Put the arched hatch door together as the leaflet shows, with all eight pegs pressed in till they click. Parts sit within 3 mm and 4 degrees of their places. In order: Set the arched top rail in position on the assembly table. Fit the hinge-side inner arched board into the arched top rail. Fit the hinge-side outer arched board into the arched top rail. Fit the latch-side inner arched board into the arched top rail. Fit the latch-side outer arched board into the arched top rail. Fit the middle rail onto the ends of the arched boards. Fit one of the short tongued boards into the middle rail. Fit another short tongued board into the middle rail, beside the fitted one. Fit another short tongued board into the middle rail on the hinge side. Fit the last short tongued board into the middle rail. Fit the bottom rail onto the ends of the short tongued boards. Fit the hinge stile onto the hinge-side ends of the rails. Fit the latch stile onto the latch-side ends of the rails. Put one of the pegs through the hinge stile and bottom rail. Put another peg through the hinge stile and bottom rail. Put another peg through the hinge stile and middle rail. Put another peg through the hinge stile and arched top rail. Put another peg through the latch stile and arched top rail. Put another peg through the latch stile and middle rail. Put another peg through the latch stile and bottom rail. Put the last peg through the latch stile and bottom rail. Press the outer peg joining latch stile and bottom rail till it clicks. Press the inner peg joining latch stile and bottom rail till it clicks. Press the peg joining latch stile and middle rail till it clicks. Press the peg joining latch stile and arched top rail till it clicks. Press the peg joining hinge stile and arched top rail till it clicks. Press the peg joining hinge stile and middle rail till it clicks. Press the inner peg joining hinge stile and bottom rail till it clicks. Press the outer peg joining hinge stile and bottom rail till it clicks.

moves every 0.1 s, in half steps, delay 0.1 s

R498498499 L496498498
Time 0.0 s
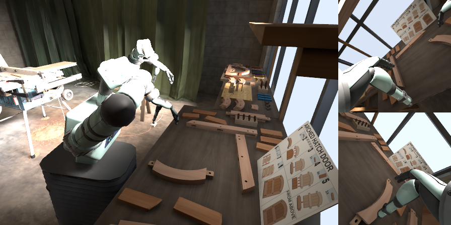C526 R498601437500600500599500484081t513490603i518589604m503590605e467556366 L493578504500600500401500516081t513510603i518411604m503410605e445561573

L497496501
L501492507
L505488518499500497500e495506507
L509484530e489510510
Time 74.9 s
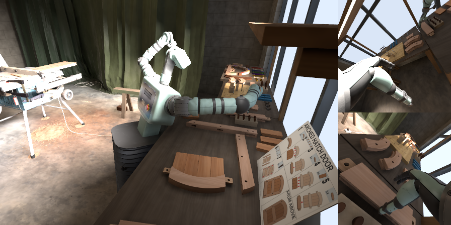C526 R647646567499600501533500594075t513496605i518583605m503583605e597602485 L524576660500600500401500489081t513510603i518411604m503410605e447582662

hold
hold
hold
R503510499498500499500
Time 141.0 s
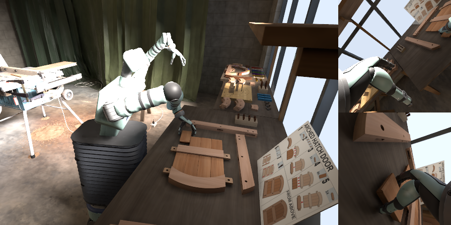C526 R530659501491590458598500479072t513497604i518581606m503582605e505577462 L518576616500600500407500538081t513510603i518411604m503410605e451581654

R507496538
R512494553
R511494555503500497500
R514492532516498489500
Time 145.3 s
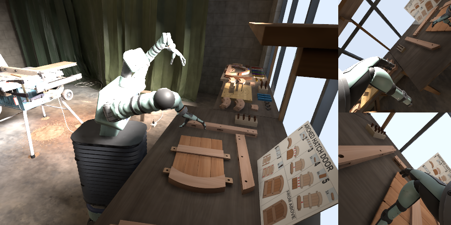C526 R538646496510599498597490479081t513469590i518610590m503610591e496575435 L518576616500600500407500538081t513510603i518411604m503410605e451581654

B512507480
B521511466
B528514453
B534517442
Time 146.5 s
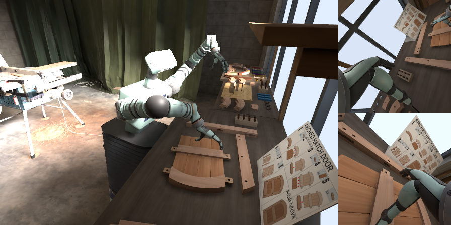C526 R554646452508600494578490438081t513469589i518610590m503611591e489575415 L589576568499600500433499575081t513510603i518411604m503410605e545581632

B513507477
hold
hold
hold
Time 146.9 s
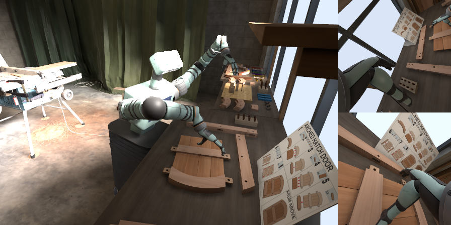C526 R554646444507599493573490432081t513469589i518610590m503611591e486575412 L598576557500600500439500579081t513510603i518411604m503410605e559581624

hold
hold
hold
hold
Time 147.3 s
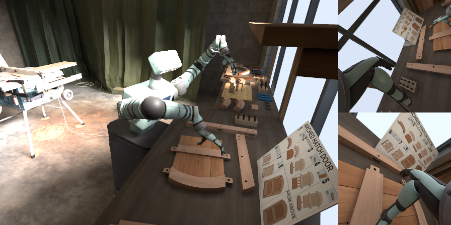C526 R554646444507599493573490432081t513469589i518610590m503611591e487575412 L597576558500600500439500579081t513510603i518411604m503410605e559581624

hold
hold
hold
R486490481500506500500t500503503i500497503m500496503
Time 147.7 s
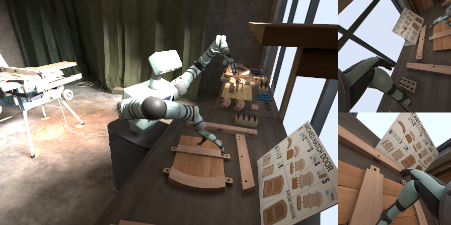C526 R554646444507599493573490432081t513469589i518610590m503611591e487575412 L597576558500600500439500579081t513510603i518411604m503410605e559581625

R471482457502512501500t500509507i500491507m500491507
R452476425502520501500t500511508i500488509m500488509
R435474400502526501500t500509507i500488508m500489508
R427482387501530503500t500506504i500495504m500494504
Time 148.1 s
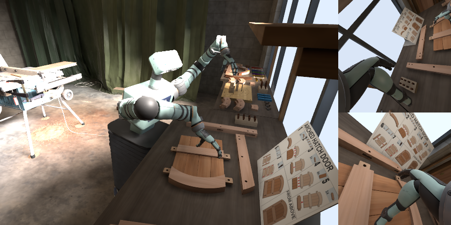C526 R549643435507600493567491426081t513476595i518602596m503603598e478574408 L597576558500600500439500579081t513510603i518411604m503410605e559581624

R428492386503530503500t500504502i500496502m500497502
R430496386503530503500m500498501
R428498386501532503500t500503500i500491503m500495501
R426498385501532503500t500497499i500500501m500499500
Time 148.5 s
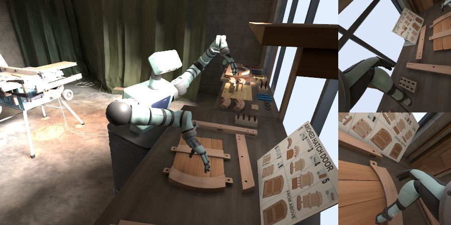C526 R531641407503600495546494412081t513483600i518595601m503596602e450577401 L597576557500600500439500579081t513510603i518411604m503410605e559581625

R428498386502532501500t500501501i500502500
R427498387502532501500t500510503i500496501m500497500e437514503
R427498387501530503500t500501501i500501500m500501500e445508506
R430496386502530501500t500498499i500502499
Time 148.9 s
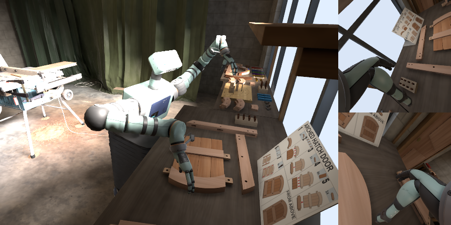C526 R515641382501600497524496403081t513488602i517591602m503593602e434581402 L597576557500600500439500579081t513510603i518411604m503410605e559581625

R430498386502532501500
R430502386502532501500
R429506388502530501500
R437512400500526500500
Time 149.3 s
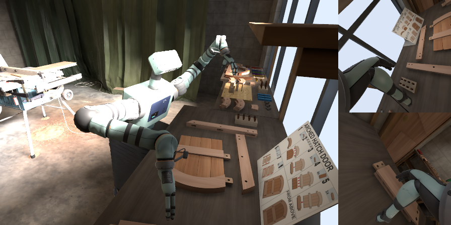C526 R501642360501600499503499400081t513484600i518595601m503595602e428583403 L597576557500600500439500579081t513510603i518411604m503410605e559581624

R448518419500522500500
R469514451499514502500
R488506482497506501500
R499500497
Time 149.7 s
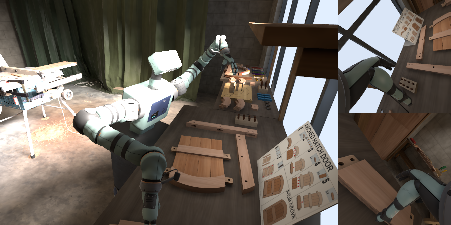C526 R490645343500600501487501401081t513484600i518595601m503595602e428585402 L597576557500600500439500579081t513510603i518411604m503410605e559581624

R500498500
R499496502500500500500
hold
hold
hold
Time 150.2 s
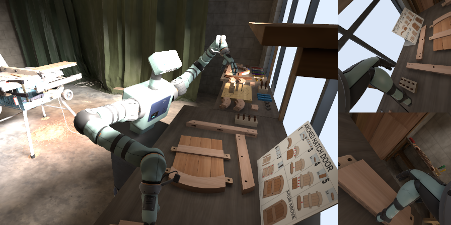C526 R490646342500600500487500401081t513484600i518595601m503595602e429585402 L597576557500600500439500579081t513510603i518411604m503410605e559581624

hold
hold
R501498503
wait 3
R501504507
R504516511t500502502i500497502m500497502
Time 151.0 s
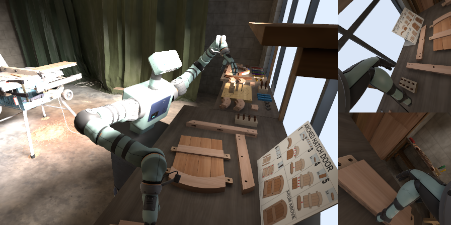C526 R490646342500600500487500401081t513484600i518595601m503595602e429585402 L597576557500600500439500579081t513510603i518411604m503410605e559581624

R503534508t500504503i500495503m500495503
R500546504t500505503i500494503m500495503e520504494
R499540502t500507503i500493503m500494502
R497520501t500507502m500494500
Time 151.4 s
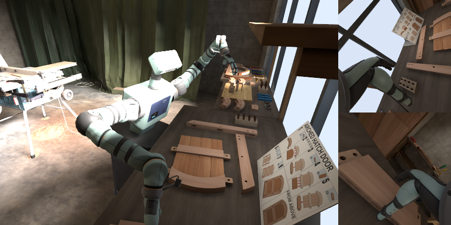C526 R491653344500600500487500401081t513487602i518591604m503591605e431586401 L597576557500600500439500579081t513510603i518411604m503410605e559581624

R497506501i500501500m500495500
Rt500505501m500496500
Rt500502501i500498501m500499500
R499500502t500505502i500494502m500498500
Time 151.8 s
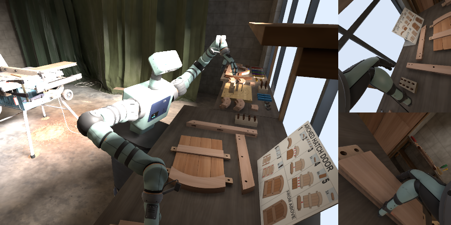C526 R491656343500600500487500401081t513492604i518590604m503586605e432586401 L597576557500600500439500579081t513510603i518411604m503410605e559581624

Rt500506502
hold
Rm500497500
hold
hold
Rm500497501
hold
hold
Ri500494502
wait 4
Rt500502501i500497501m500499500
Rt500501500i500501500m500500501
Rt500499500m500501500
Rt500499500i500502499m500502500
Rt500499500m500502500
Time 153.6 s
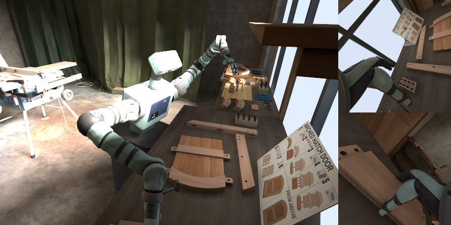C526 R491656343500600499487499401081t512492604i518590604m503587606e432586401 L597576557500600500439500579081t513510603i518411604m503410605e559581624

hold
Ri500501499
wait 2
Ri500501499
R499502502t500502500i500499500m500498499
Rt500505501m500496500
Rm500496500
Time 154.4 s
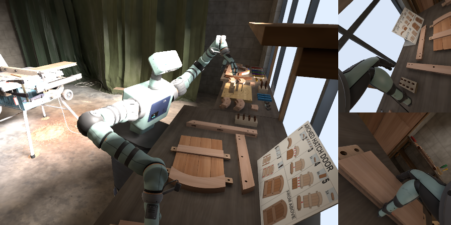C526 R491656343500600499487499401081t512492604i518590604m503588606e432586401 L597576557500600500439500579081t513510603i518411604m503410605e559581624

Rt500506501m500495500
Rt500503501i500497501m500500499
Rt500507501i500494502m500499500
Rt500508501
Rm500498501
Rm500497501
Rt500506501
hold
Rm500498500
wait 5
Rt500503501i500498501m500499500
Rt500501500i500501500m500500501
Rt500499500m500501500
Rt500498500i500502499m500502500
Rt500498500i500502499m500502500
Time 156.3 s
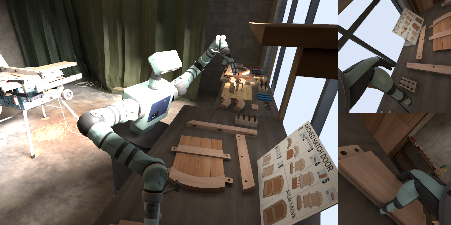C526 R491657343500600499487499401081t512495604i517591604m503587606e432586401 L597576557500600500439500579081t513510603i518411604m503410605e559581624

Rt500498499i500503498m500503499
Rm500501500
Rt500499500i500503498
Ri500502498
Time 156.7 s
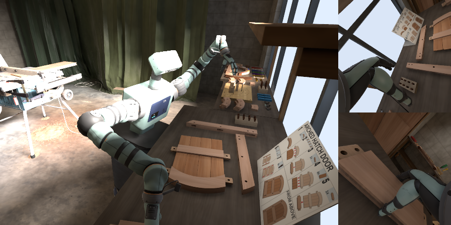C526 R491657343500600500487500401081t512492604i517592603m503589605e432586401 L597576557500600500439500579081t513510603i518411604m503410605e559581624

Ri500502497
hold
Rt500499500i500501499
Rt500498500i500499502
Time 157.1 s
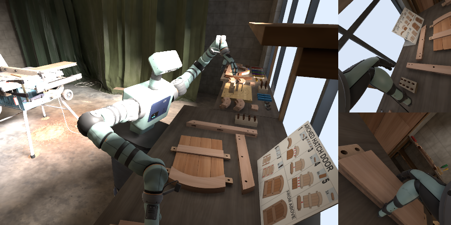C526 R491657344500600500487500401081t512491604i517593601m503589606e432586401 L597576557500600500439500579081t513510603i518411604m503410605e559581624

Ri500496503
Rm500501500
Ri501497502
hold
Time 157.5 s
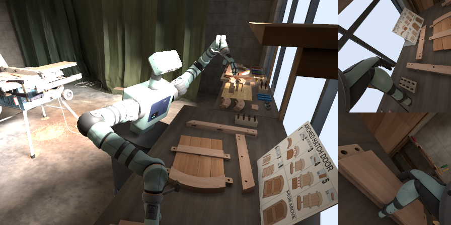C526 R491657343500600500487500401081t512490603i517591603m503589606e432586401 L597576557500600500439500579081t513510603i518411604m503410605e559581624

Rt501510501i500499500m500495499
hold
Rt500505501m500496500
Rt500501501m500494500
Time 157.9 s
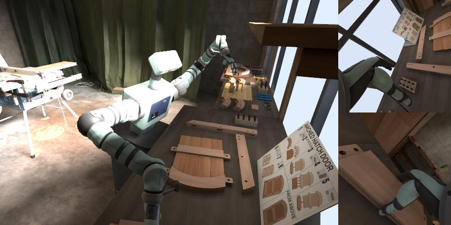C526 R491657344500600500487500401081t513495604i518590604m503586605e432586401 L597576557500600500439500579081t513510603i518411604m503410605e559581624

hold
Rt500505501i500498501m500501500
Rt500511502i500497501m500501500
Rt500515502i500495502m500498501
R497498501t500514502i500494502m500496501
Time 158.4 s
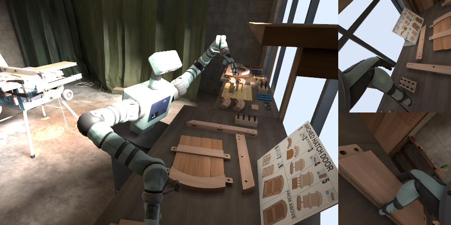C526 R491657344500600500487500401080t513495604i518589604m503585605e432586401 L597576557500600500439500579081t513510603i518411604m503410605e559581624

Rt500512501i500493502m500495500
hold
Rm500495500
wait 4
R498498499
hold
hold
Rt500514502i500492503m500493501
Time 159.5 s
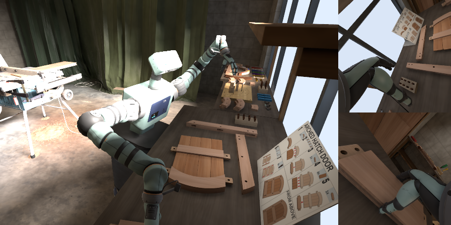C526 R491657343500600500487500401078t513496604i518588604m503585605e432586401 L597576557500600500439500579081t513510603i518411604m503410605e559581624

Rt500526501i500485504m500489501
Rt501537498i499476504m500485500
Rt501539498
Rt502539497
hold
